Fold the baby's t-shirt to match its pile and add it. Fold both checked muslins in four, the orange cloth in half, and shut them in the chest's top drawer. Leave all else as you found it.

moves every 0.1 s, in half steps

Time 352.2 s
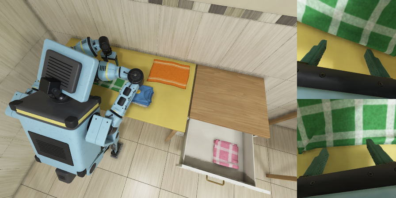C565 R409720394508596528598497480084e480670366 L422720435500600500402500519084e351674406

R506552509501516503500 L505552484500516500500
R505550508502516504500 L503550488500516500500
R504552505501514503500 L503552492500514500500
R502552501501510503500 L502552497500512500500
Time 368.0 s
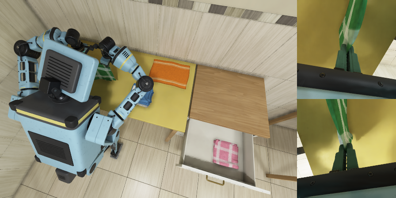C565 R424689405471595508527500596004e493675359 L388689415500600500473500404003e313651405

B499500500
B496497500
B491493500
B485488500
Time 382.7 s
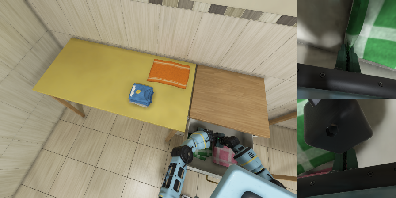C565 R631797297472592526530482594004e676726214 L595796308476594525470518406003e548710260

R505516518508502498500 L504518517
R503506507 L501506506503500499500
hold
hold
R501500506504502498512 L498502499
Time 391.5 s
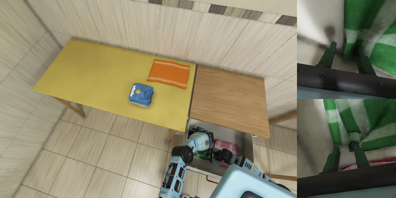C565 R619799261480598500531506595031e683727208 L596796313479590538469531410044e548709260

L505498508
R502496501 L500492500501500498500
R504472500 L499464483499500497500
R509448501 L496432466497498493496
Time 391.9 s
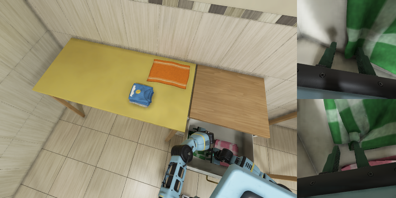C565 R620796261480598500530506595031e684726208 L596792312481590540469533411044e546705262

R517442499 L497428450490492489500e455428528
R524446496500498500500 L499436442483484486495
R534452496501498498500 L501446439477480485500
R544456495501498498500 L503454440478480483500
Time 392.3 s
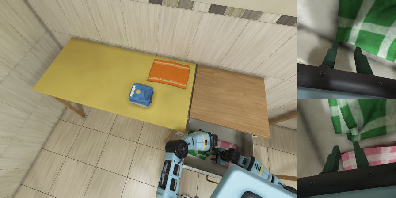C565 R625784260481598501530505595031e690720206 L596778300487595528481526405036e536693268

R550458492501496498500 L502462449481478485500
R556460491 L502466456484474487497
R556464491501498498500 L503470462489472488500
R554466490 L504472464490470489500
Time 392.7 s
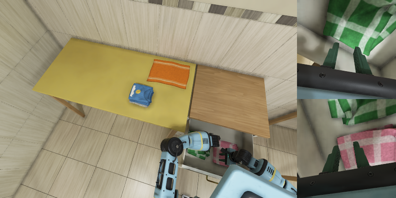C565 R637775258482598502528503596031e698715200 L597770290494599516502516401033e529689269

R554468490501500498500 L503476469490470489500e486484503
R554470490503500499500 L503480473492470490497
R557472489504500498500 L504484476492470490500
R554476487 L506490480490474489500
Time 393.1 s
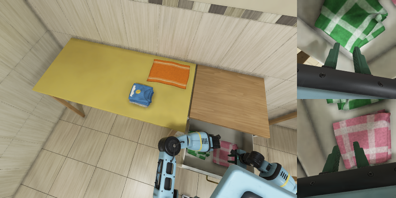C565 R649769256483598504528501596031e705710192 L598766284499600509526509404030e526686270

R533486493e516484479 L504496491494484494500
R511496498502500501500e507490493
R500500500
hold
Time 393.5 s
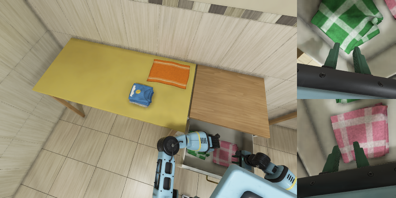C565 R653767255483598505528500596031e707708189 L598765283502600507533506406030e525687270

L500498500
hold
R487504501499500497500 L498482496500502500500
R465508506496500495500 L491448492500508500500
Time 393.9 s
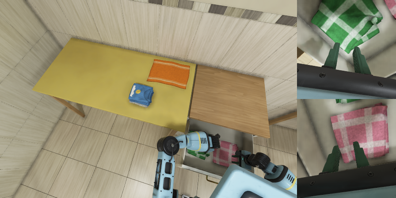C565 R652767255484599505528500596031e706708190 L598764282502600507532506405030e524686270

R450512508495500492497 L483424489500510500500e474450500
R447516508495500492500 L479418489500510500500
R450518508497500493500 L476422489500512500500
R451520506497500493500 L472426491499512502500
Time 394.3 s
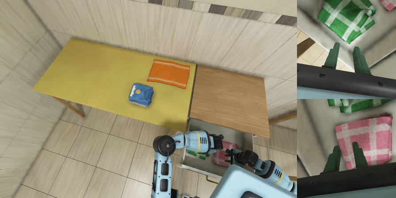C565 R641770257489599502528502596028e700711200 L594747280503600507524506403030e518676270

R452520505495500492500 L468430494501512503500
R453522506495500492500 L467432495502510501500e465458492
R455524507497500493500 L464436496500512500500
R456526505497500493500 L462440497499514502500
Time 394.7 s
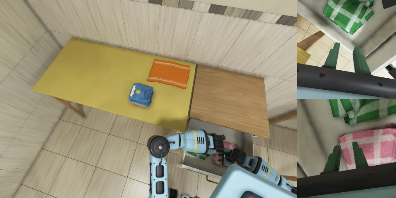C565 R631775258494600498528503596028e691714208 L587732278503600507515507401030e509668268

R456528505497500491500 L455442499501516503500
R459530504497498491500 L450444503503518502500
R462532504497498491500 L445446505504518500500
R463536505498500489500 L439448506502518501500e441478481
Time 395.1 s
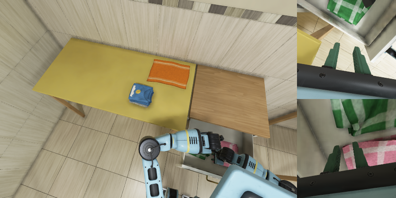C565 R622782259501600495527504596028e682717215 L576719278503600509502509400030e498663266

R463540505499500490497 L434452510502516501500
R465540503499500490500 L430454512502516501500
R473532501498500492500 L445466507502514501500
L475484503
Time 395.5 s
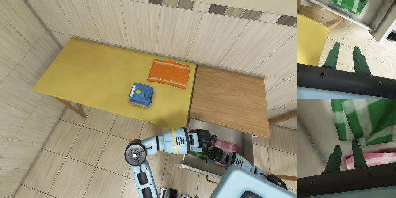C565 R614790260509599494528504596025e671721220 L562709280504599510490510401030e484661261

hold
R502500501
R500500500
hold
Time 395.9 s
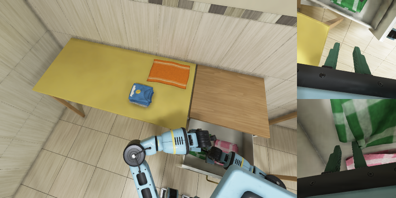C565 R614790260509599494528503596025e671722220 L561709280503599510490510401030e484661261

hold
hold
hold
R493516496
R488530492500498500500
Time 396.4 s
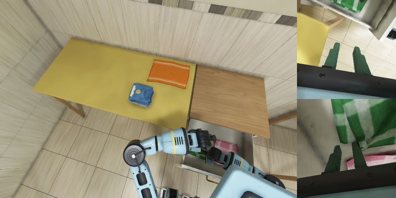C565 R613793259509599494527504596025e671722220 L561709280503599510490510401030e484661261

R488536492
R493536496503498499500
R499538497
R501536498
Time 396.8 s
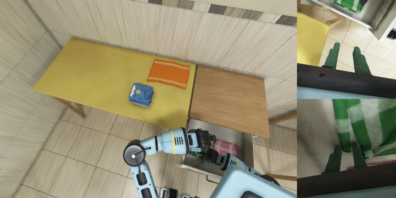C565 R612801258509599495526502596025e668726219 L561709280503599510490510401030e484661261

R500522500
hold
hold
R499508497497500501495
R499506494497500501489
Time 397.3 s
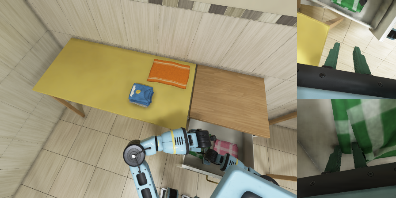C565 R612802258509599495526502596021e668727219 L561709280503599510490510401030e484661261

hold
R500506493500498500493
R500506493500500500493
R500506493497500501495
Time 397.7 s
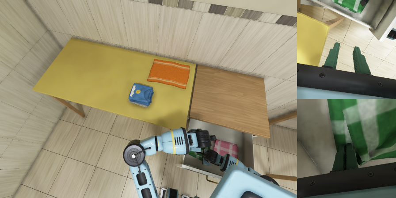C565 R612802258509599496526502597003e668727218 L561709280503599510490510401030e484661261

hold
hold
hold
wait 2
R502506504498500499513
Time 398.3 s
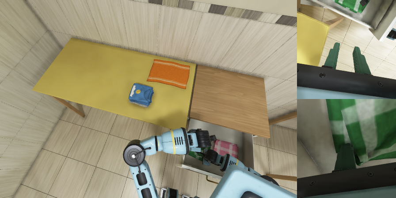C565 R612802257509599495526502597000e668727218 L561709280503599510490510401030e484661261

R506506513498500499520
R507506519
R507506522500500500513
R507506522
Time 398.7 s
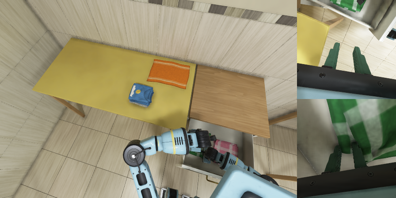C565 R613802261509599495526502597024e667727219 L561709280503599510490510401030e484661261

R507506519
R505500510506500499500
R504494505512500496500
R504492505512500493500
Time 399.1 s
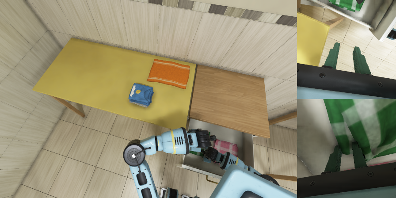C565 R614801264511599501526496597025e667726219 L561709280503599510490510401030e484661261

R502496508509500494500 L500500500
R500506507505500496500
R501512503
hold
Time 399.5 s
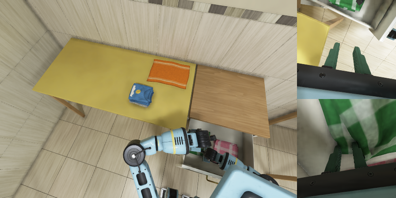C565 R614802265514599504526493596025e667726220 L561709280503599510490510401030e484661261

R501506498
hold
hold
R501506498500500500494
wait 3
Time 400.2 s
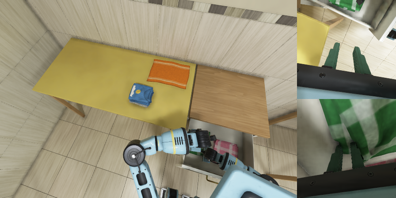C565 R614802265513599504525493596019e667726220 L561709280503599510490510401030e484661261

R500506500500500500494
hold
hold
hold
R501506498500500500494
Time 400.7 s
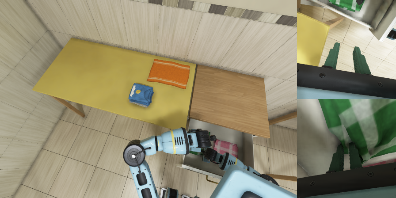C565 R614802265513599504526493596013e667726220 L561709280503599510490510401030e484661261

R501506498500500500494
R501506498500500500495
R501506498500500500495
hold
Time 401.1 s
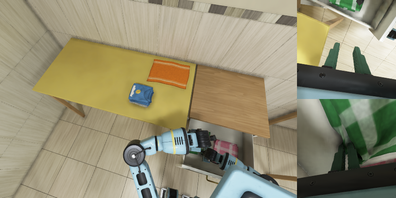C565 R614802265514599505525492596007e667726220 L561709280503599510490510401030e484661261

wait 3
R502502501
R502500501
R502500501
R502498501
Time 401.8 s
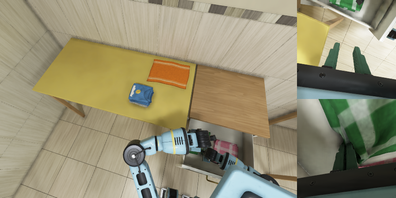C565 R614801265514599504525492596002e667726220 L561709280503599510490510401030e484661261

R502488501
R500476504
R498470506
R498470506
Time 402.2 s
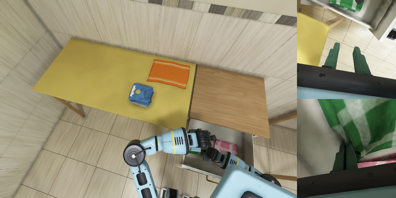C565 R614796266514599504525492596002e667724221 L561709280503599510490510401030e484661261

R498470506
R498472503
R499482502
hold
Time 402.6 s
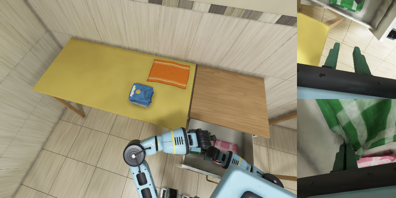C565 R614791267513599504525492596002e668721222 L561709280503599510490510401030e484661261

R500500500
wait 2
R496468507 L496496502
R491436513502500501500e503464514 L493492503502502501500
R489424517503500502500e505458515 L492488502503504499500
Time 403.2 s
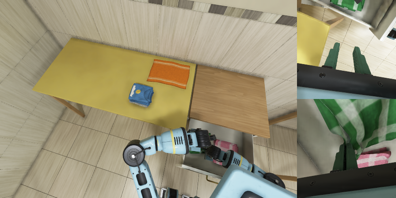C565 R613784268513599505525492596002e668717223 L561708280503599510489511401030e484660260

R491426513502502504500 L490490501
R491424513502502504500 L491490503503502499500
R494426513 L492490502
R492426512503500502500 L492490502502502501500
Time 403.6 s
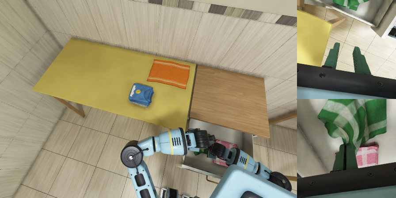C565 R611768271511599507526491596002e669709226 L559706281504599512487512402030e481660259

R493424510 L491490503502504501500
R496424507503502502500 L491490503503504499500
R496424507505500503500 L492490502
R496424507505500503500 L492490502503502499500
